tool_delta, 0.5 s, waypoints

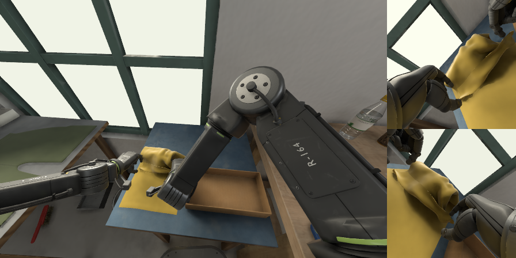R -60 496 266, 2 98 22, -4 -21 98, 21, tips 13 17 104, 13 63 105, 5 38 61, -8 34 55, -18 33 50. L -234 492 294, 3 98 22, -25 22 -94, 19, tips 13 -18 104, 13 -62 105, 5 -36 62, -8 -34 55, -18 -33 50. Base. Camera 542, 0 69 73, 100 0 0

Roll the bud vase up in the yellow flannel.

R498507466515503491504t500497500i500503500m500500501r500500500l501500500 L501503467485502502507t500504500i500497500m500500500r500500499l500500500 B500500500
